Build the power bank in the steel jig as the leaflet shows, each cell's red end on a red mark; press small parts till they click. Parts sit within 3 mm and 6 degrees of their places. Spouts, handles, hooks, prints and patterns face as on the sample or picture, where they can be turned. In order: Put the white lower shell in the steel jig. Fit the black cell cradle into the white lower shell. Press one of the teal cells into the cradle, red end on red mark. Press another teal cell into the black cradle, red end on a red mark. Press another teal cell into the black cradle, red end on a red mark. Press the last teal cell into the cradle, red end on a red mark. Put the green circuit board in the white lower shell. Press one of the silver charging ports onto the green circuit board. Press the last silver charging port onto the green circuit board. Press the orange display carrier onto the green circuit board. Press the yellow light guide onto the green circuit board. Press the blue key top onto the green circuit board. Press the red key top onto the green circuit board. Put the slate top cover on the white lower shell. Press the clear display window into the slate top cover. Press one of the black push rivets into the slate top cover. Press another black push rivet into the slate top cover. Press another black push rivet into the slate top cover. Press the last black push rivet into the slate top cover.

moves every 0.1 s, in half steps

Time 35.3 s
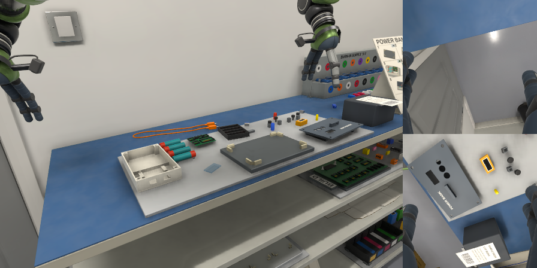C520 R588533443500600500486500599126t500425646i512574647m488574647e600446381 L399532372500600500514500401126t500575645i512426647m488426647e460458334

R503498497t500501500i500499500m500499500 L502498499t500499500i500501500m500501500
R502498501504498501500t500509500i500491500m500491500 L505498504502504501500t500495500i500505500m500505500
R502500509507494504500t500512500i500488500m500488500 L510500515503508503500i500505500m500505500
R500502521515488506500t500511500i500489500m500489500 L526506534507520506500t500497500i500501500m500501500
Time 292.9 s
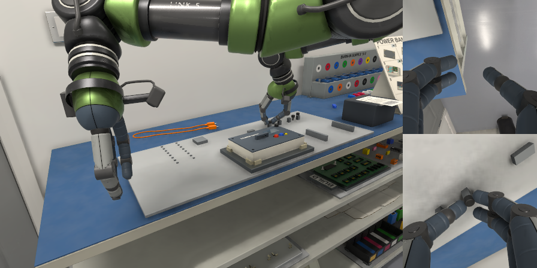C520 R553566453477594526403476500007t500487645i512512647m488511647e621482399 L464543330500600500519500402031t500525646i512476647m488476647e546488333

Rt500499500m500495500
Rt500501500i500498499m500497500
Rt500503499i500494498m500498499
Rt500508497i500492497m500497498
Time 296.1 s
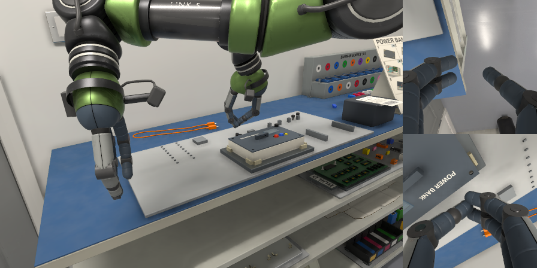C520 R519551410477594526403476501000t500495644i512503646m488503646e597471388 L464543330500600500519500402030t500524645i512477647m488477647e546488333

R519484511502486494500m500499500 L513502519500506500500t500495500i500505500
R539482528504468488500 L530504548500512500500t500495500i500505500m500505500
R563488546505448479500i500499499 L545506575501520498500t500498499i500502499m500502499
R581494562506430475500 L559508600504526498500t500499500i500501500m500501500
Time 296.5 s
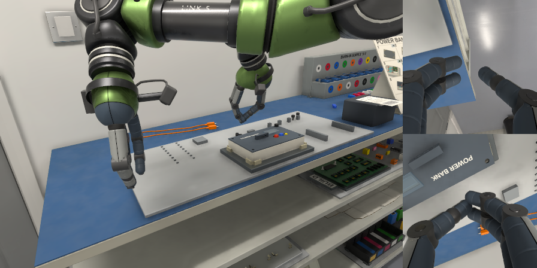C520 R525549415479595523403483482000t500494645i512503647m488503646e602474388 L468544338501600500512500401020t500519645i512482646m488482646e549488333

R596496572505420472500 L566510612507530497500t500498500i500502500m500502500
R601498575505414472500 L570512617510532497500t500495499i500504499m500504499
R603498577503410471500 L570512620513532495500t500499500i500501500m500501500
R604498575503408471500i500498499 L570512620514534490500
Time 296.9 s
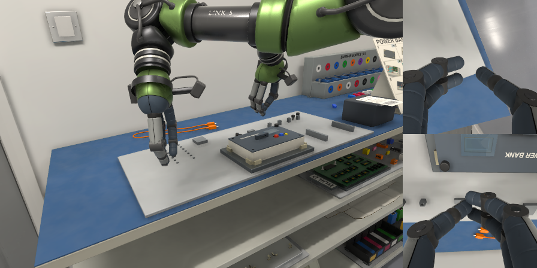C520 R541549427484597516422498438000t500494645i512503646m488503646e617482390 L479546357503600505494505400015t500516645i512484646m488484646e554488332

R604498575502406472500 L567512620515534486500
R605498576500406476500 L567512620515534481500
R604500578499406477500 L567512620516534477500
R604500578497406481500 L568512623516536474500
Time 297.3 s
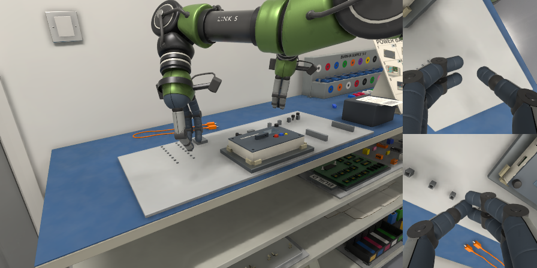C520 R557549440491599508464505407000t500494645i512503646m488503646e634487389 L490548377515598511476514404017t500517645i512484646m488484646e553488332

R603500577495406482500 L568512623515536471500
R599498574496410485500 L566514622515536471500
R594498571495414487500 L566512622515534471500
R578498559497428490500 L566512622515534471500
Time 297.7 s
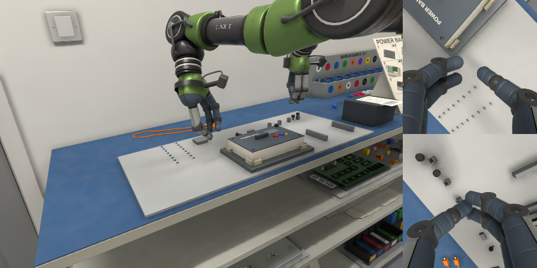C520 R571549450497600502509502400000t500494645i512503646m488503646e647488385 L500551395530594513462524411017t500517645i512484646m488484646e547488339

R558498543497446493500 L566512622513532470500
R536498525498468496500 L566514622507532469500
R516498511500484497500 L565516624502532465500
L562524621498530464500
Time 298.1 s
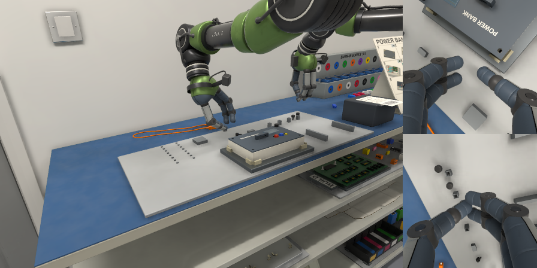C520 R579548456500600500533500406000t500494645i512503646m488503646e650488384 L512553418551586509451537421017t500517645i512484646m488484646e540485352

L560536617497526466500
L552542597495520472500
L540540572495514479500
L526528540496508488500
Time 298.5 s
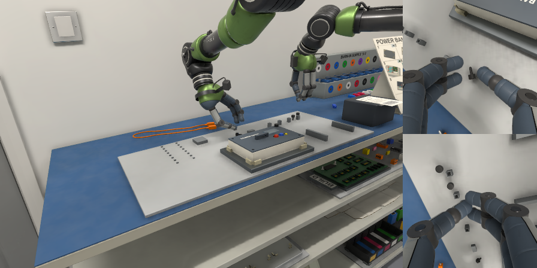C520 R579549457500600500533500406000t500494645i512503646m488503646e650488384 L520560433564577499448543426017t500517645i512484646m488484646e531476374

hold
R502498497 L506504502
hold
hold
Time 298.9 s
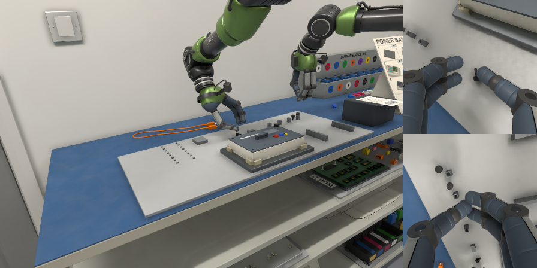C520 R579548456500600500533500406000t500494645i512503646m488503646e651488383 L522561435565576498448543426017t500517645i512484646m488484646e529472379

hold
hold
hold
R501498498
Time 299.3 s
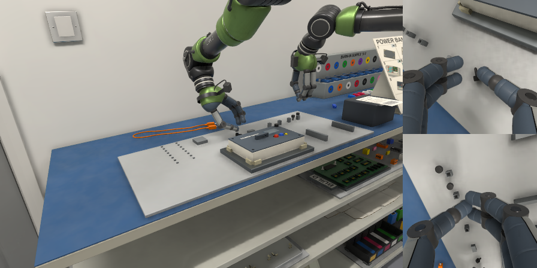C520 R579549456500600500533500406000t500494645i512503646m488503646e651488384 L522561435565576499448543426017t500517645i512484646m488484646e529472379

Re499510502 L502496497e502514497
Re499522502 Le507528490
Re499534502 Le509544484
R501496498e499542502 Le509554484
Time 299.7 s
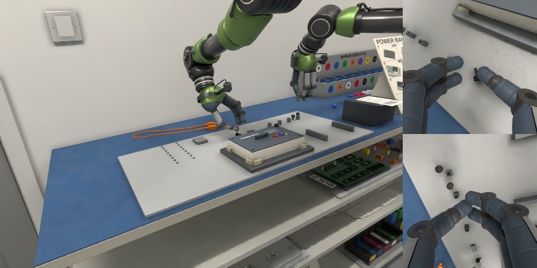C520 R579549456500600500533500406000t500494645i512503646m488503646e651491383 L522561435565576499448543426017t500517645i512484646m488484646e530476378

Re498546503 L501498498e509558484
Re496548502 Le508558486
R501498498e495548504 Le506556487
R501500498e495542504 Le504548491
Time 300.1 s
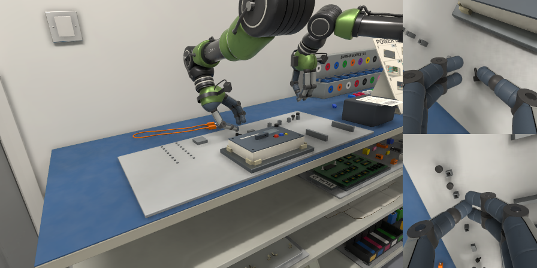C520 R579548456500600500533500406000t500494645i512503646m488503646e651498384 L522561435565576499448543426017t500517645i512484646m488484646e532486374

Re495536504 L501500498e503538495
R501500498 Le501526498
hold
hold
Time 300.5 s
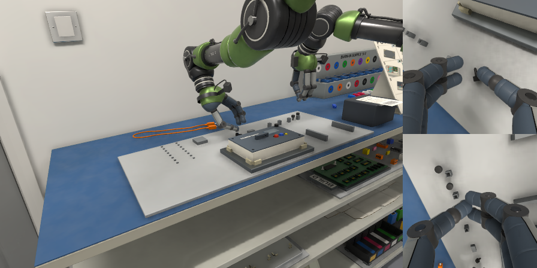C520 R579549456500600500533500406000t500494645i512503646m488503646e650503384 L522561435565576499448543426017t500517645i512484646m488484646e533491373

hold
hold
hold
hold
hold
hold
hold
L501498498
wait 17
L500504500497508500500
L499510502493516500500
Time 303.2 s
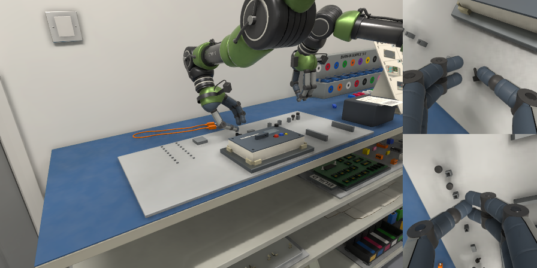C520 R579549456500600500533500406000t500494645i512503646m488503646e650503384 L521562435565576497447543427017t500517645i512484646m488484646e532491373

L497520505491524499500
L497528505490526498500
L498534503491522499500
L500534500
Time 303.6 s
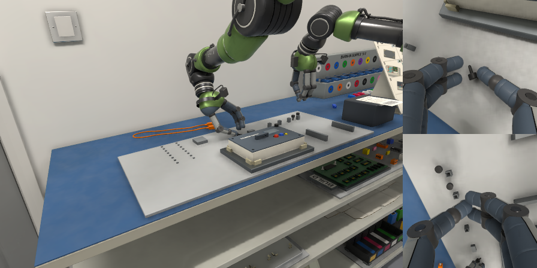C520 R579549456500600500533500406000t500494645i512503646m488503646e650503384 L521566435565574484438539432017t500517645i512484646m488484646e530485383

L501524498
hold
Lt500498501i500505500m500504500
hold
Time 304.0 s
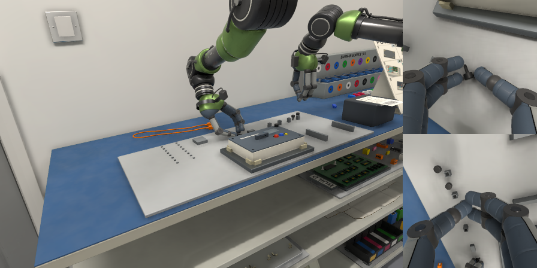C520 R579548456500600500533500406000t500494645i512503646m488503646e650503384 L520568435564574482437539433011t500514644i512485647m488485646e528482386

Lt500499502i500505500m500504500
Lt500499501i500505500m500504500
Lt500498501i500505500m500504500
Lt500498501i500505500m500504500
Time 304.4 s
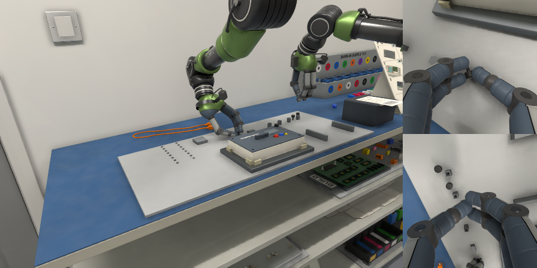C520 R579549456500600500533500406000t500494645i512503646m488503646e650503384 L520568435564574482437538433004t500511644i512491647m488489647e528482386

Lt500503501i500505500m500499500
Lt500501500i500501499m500502499
Lt500499499i500501498m500504498
Lm500504499
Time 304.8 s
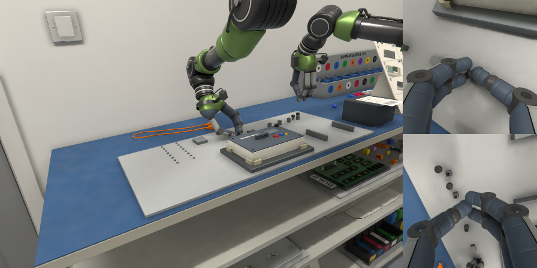C520 R579549456500600500533500406000t500494645i512503646m488503646e650503384 L520568435564574482437538433002t500511644i512494646m488489646e528482386

hold
hold
Lt500499501i500500501
hold
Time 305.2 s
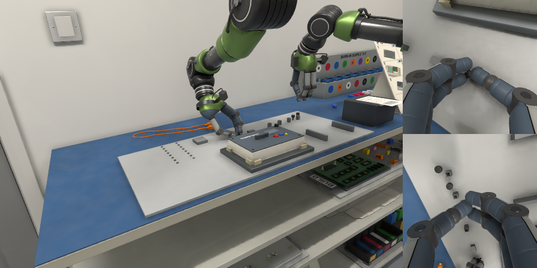C520 R579549456500600500533500406000t500494645i512503646m488503646e650503384 L520568435564574482437539433001t500510644i512494646m488489647e529482386

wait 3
L506502499
L506490499504500501500
L505476496509500504500
L505458486518500510500i500501500m500504499
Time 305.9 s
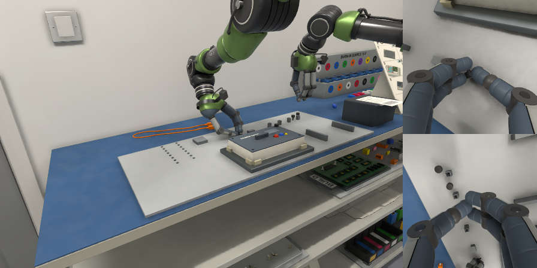C520 R579549456500600500533500406000t500494645i512503646m488503646e650503384 L521568435564575483437539433001t500510644i512494646m488489647e530485384

L506444475523502516500
L509438460527502524500m500503499
L510438444532504535500
L512440430536504542500t500497499m500503499
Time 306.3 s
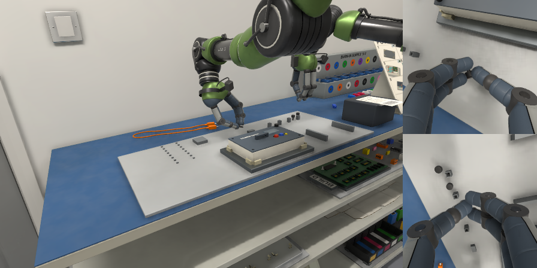C520 R579549456500600500533500406000t500494645i512503646m488503646e650503384 L521558431554584494431540440001t500511645i512495646m488490647e538496366

L515444415542506551500i500501500m500504499
L518456401547508562500
L520468384549512573500
L521478376551512580500t500497499m500505498
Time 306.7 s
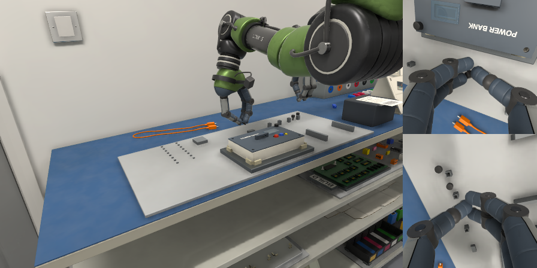C520 R579549456500600500533500406000t500494645i512503646m488503646e650503384 L523552417524596515417528452000t500510645i512496646m488490647e552503335

R501498498 L521484373551514584500
L519492374548514585500
L518500381544514584500
L515510395538514575500
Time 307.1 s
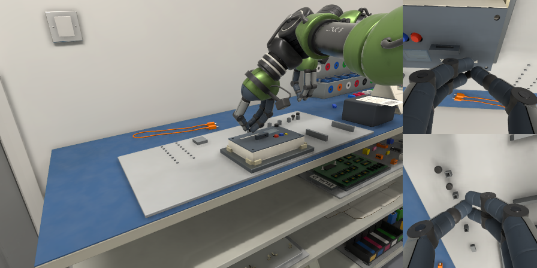C520 R579548456500600500533500406000t500494645i512503646m488503646e650503384 L525550397481590539408497462000t500510645i512496646m488490647e554496296

L511520410533512567500
L508526432527510553500
L506528450519506540500t500498500m500504499
L503522471513504524500
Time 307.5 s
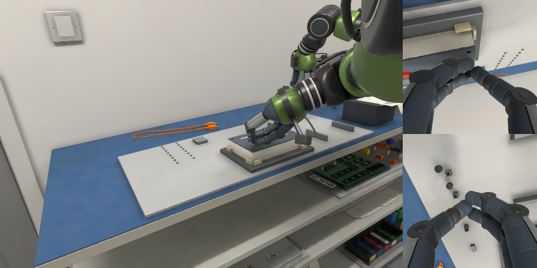C520 R579548456500600500533500406000t500494645i512503646m488503646e650503384 L526554384456571554411472465000t500510645i512496646m488490647e531489287

hold
L503504492502500504500t500497499
hold
hold
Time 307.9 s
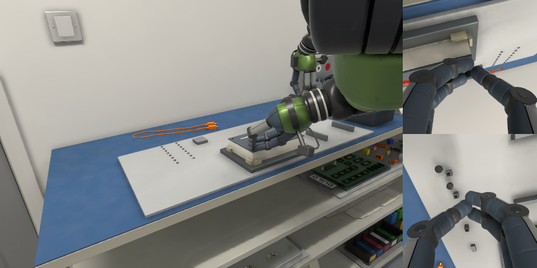C520 R579549456500600500533500406000t500494645i512503646m488503646e650503384 L526555382453567557412469464000t500510645i512496646m488490647e527489289

hold
L502500501
hold
hold
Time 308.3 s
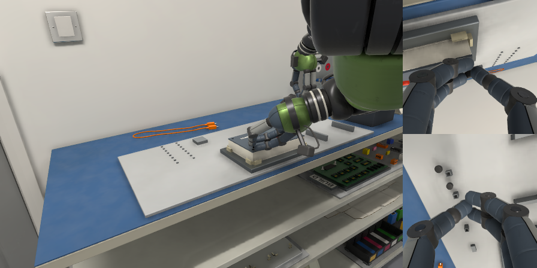C520 R579549456500600500533500406000t500494645i512503646m488503646e650503384 L526555383453568556412468464000t500510645i512496646m488490647e527489290

hold
L501500498
L501504498
L502508501
L502510501
L502510501
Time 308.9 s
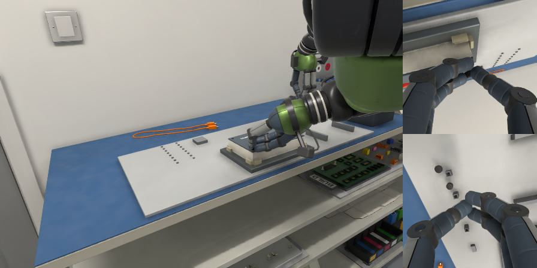C520 R579549456500600500533500406000t500494645i512503646m488503646e650503384 L526556383453568556412468464000t500510645i512496646m488490647e528489290

L501510498
L501508498
hold
hold
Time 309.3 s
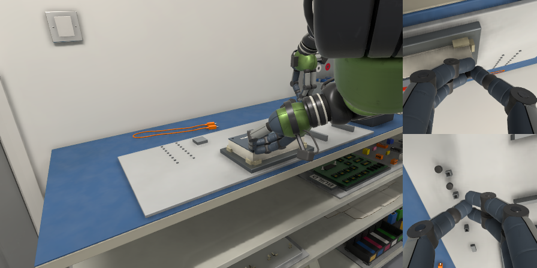C520 R579548456500600500533500406000t500494645i512503646m488503646e650503384 L526558383453568556412468464000t500510645i512498645m488490648e528490290

L500498500
hold
hold
hold
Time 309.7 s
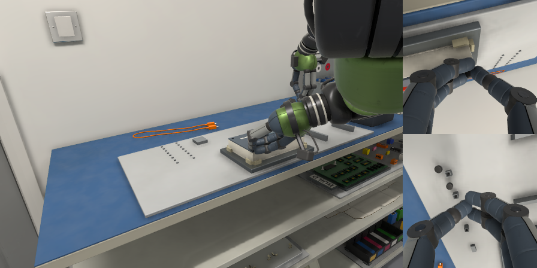C520 R579549456500600500533500406000t500494645i512503646m488503646e650503384 L526558383453568556412468464000t500510645i512497645m488490648e528489290

L503500500t500496498i500498501m500505498
hold
hold
Lt500498499
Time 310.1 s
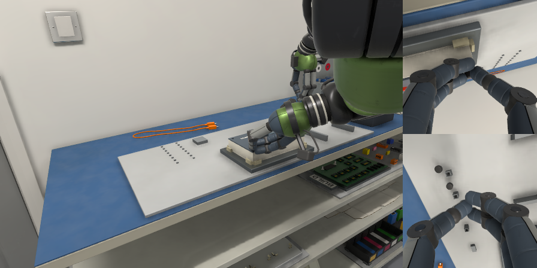C520 R579549456500600500533500406000t500494645i512503646m488503646e650503384 L526558382453568556412468464000t500509645i512497645m488490648e528490290

Lt500499500i500499501m500502499
L500498500t500501500i500499500m500499500
Lt500502500i500498500m500498500
Lt500503500i500496500m500497500
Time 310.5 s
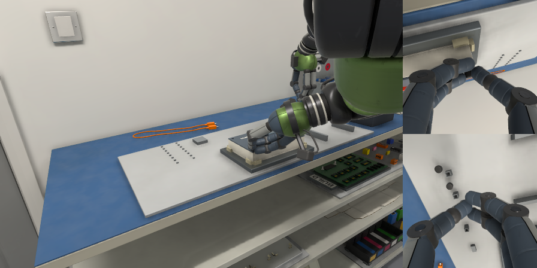C520 R579549456500600500533500406000t500494645i512503646m488503646e650503384 L526557383453568556412468464001t500511645i512497645m488488648e528489290

Lt500504500i500495501m500496500
Lt500504500i500490501m500496499
Li500488501
Li500487502m500499499
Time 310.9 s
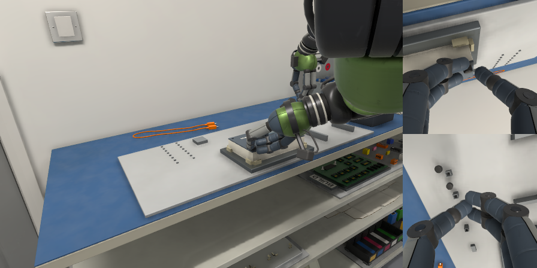C520 R579549456500600500533500406000t500494645i512503646m488503646e650503384 L526557382453568556412468464011t500515645i512488645m488484647e528489290

Lt500501501i500488503
Li500492502
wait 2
L502494501i500494502
L502486501i500495502
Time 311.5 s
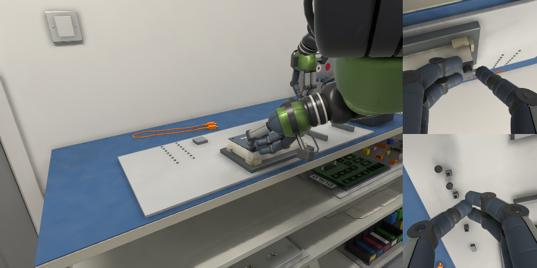C520 R579549456500600500533500406000t500494645i512503646m488503646e650503384 L526557382453568556412468464015t500516646i512482646m488485646e528489290

L504482505492500494500i500497502
L506484509483498486500i500499501
L508490513474498477500i500501501
L509492516468498473500i500502500
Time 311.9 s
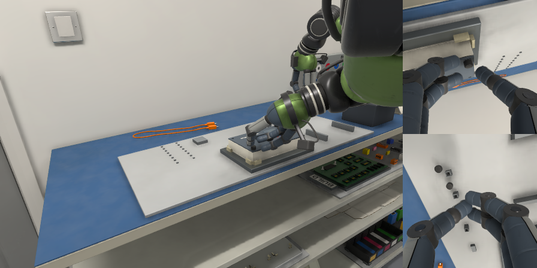C520 R579549456500600500533500406000t500494645i512503646m488503646e650503384 L527555383457575551410471466016t500516646i512480648m488485646e532489288

L509494516465500470500i500504499
L509494516463500469500i500504499
L507496515466502472500i500504499
L507496515473502476500
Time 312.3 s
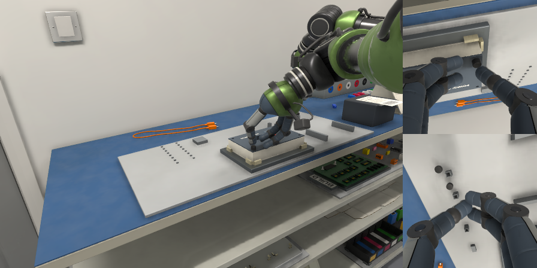C520 R579549456500600500533500406000t500494645i512503646m488503646e650503384 L528555386471590534406481471014t500516646i512484647m488485646e545492289

L506502509480500483500
L505510503
L502518497
L502524497
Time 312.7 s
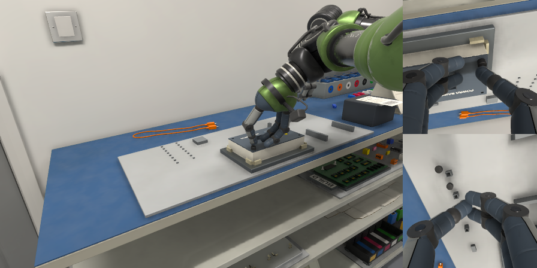C520 R579549456500600500533500406000t500494645i512503646m488503646e650503384 L529555387478594526405485472014t500516646i512485647m488485646e549494292

L502530497
L503536495
L502536494
Lt500500501
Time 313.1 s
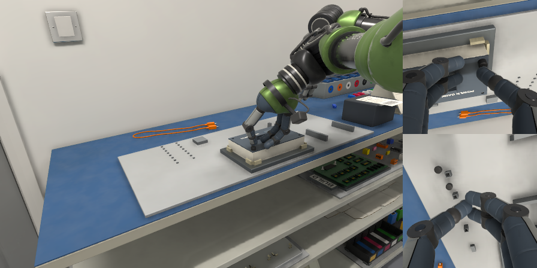C520 R579548456500600500533500406000t500494645i512503646m488503646e650503384 L529556387476593527405483472015t500517645i512485647m488485646e548494293

Lt500499501
hold
Lt500499502
hold
Lt500498503
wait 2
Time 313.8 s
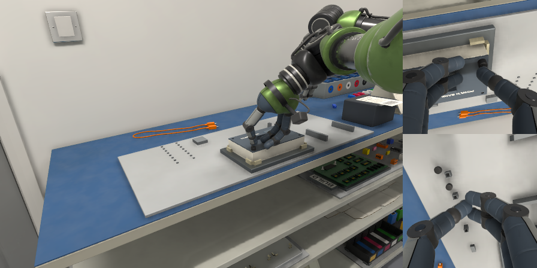C520 R579549456500600500533500406000t500494645i512503646m488503646e650503384 L529556387475593526406482472015t500517645i512485647m488485646e548495293

hold
hold
Lt500498502
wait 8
R498502503502510501500t500501499i500500499m500500499 L499522494
R500502507505524503500t500496500i500505500m500505500 L499506494
R502504511508548506500t500491500i500511500m500511500 L498486489497502490500
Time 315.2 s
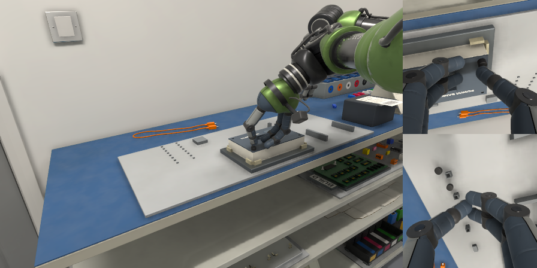C520 R579549456499600501529501404000t500494645i512504646m488504646e650503384 L529556387475593526405483472014t500516646i512485647m488485646e548495293

R506506516513568509500t500489501i500512501m500512501 L498466479492506490500t500498501
R509506519515586513500 L494456452485512487500
R511506520516594519500 L491456425475520483500t500501499
R511506522514598522500m500502500 L489472397464526478500
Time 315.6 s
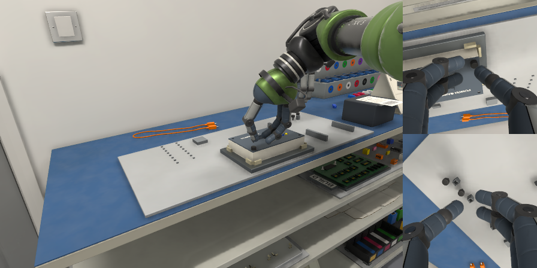C520 R580550460495599509486509401015t500483646i512516647m488515647e649503385 L528550381483597520403487479012t500514647i512485647m488485646e551492287

R511508522514600525500 L486486388461530475500
R510508524512600528500 L487494403467526477500t500501499
R510510524511598530500 L492498428477520484500
R510518524509598533500 L496500461487512491500
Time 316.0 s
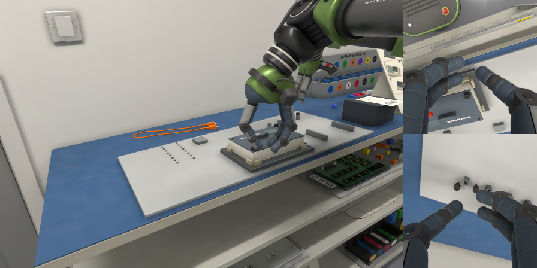C520 R581551463489597520440509421016t500483646i512516647m488516647e645503387 L527549365497600504400497494014t500516646i512485647m488485646e566487280

R510528524508596535500 L499500480
R510540524505596538500
R510544524505594542500
R511538522503590544500
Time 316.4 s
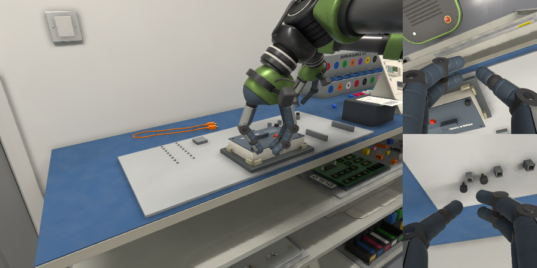C520 R583556468483593533405493470016t500483646i512516647m488516647e642503390 L526548362500600500400500498014t500516645i512485647m488485646e569486280

R510526521502584543500
R509514516500568534500
R506506512499548526500
R505502506500528514500
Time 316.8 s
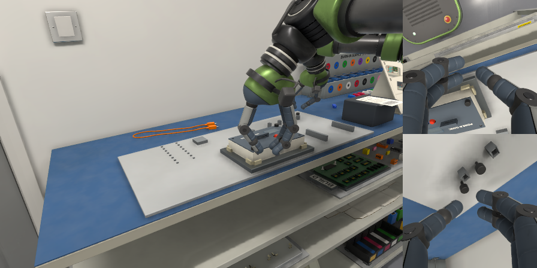C520 R584560471479589541404474507016t500483646i512516647m488516647e642502392 L526548362500600500400500498014t500516645i512485647m488485646e569486280

R503500502500512507500
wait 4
R500500500
hold
R498500499
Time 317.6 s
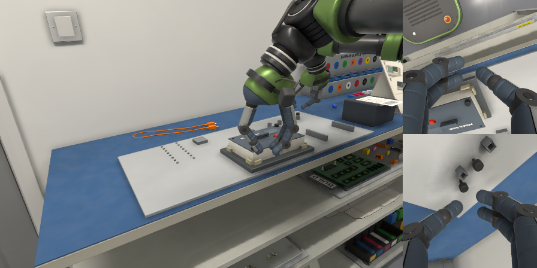C520 R584560472479588542406470515016t500483646i512516647m488516647e642502392 L526549362500600500400500498014t500516645i512485647m488485646e569486280

hold
hold
R501500498
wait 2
R503508500
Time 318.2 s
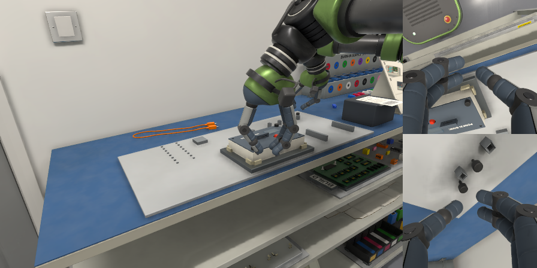C520 R584560472479588542406470515016t500483646i512516647m488516647e642502392 L526549362500600500400500498014t500516645i512485647m488485646e569486280

R503516500502498501500
R503524500
R502528501
R503528500499498502500
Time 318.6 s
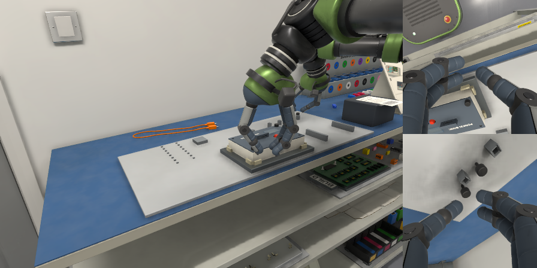C520 R584563472478588543406470514016t500483646i512516647m488516647e642502391 L526549362500600500400500498014t500516645i512485647m488485646e569486280

R502526501
R501518498
hold
hold
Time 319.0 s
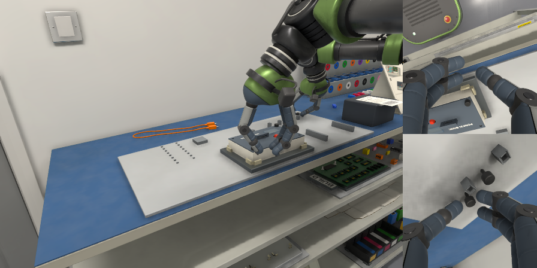C520 R584567472477588542406469514016t500483646i512516647m488516647e642502392 L526549362500600500400500498014t500516645i512485647m488485646e569486280

Rt500505500i500495500m500495500
Ri500494500
Rt500505500m500495500
Rt500506500i500494500m500494500
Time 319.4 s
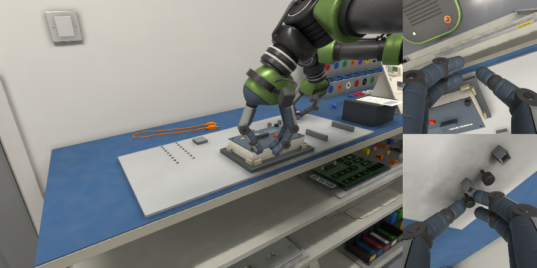C520 R584567472477588542406469514009t500487646i512512647m488512647e642502392 L526549362500600500400500498014t500516645i512485647m488485646e569486280

Rt500501500i500499500m500494500
Ri500499499m500494499
Rt500504498i500495498m500499499
Rt500508497i500493497m500498498
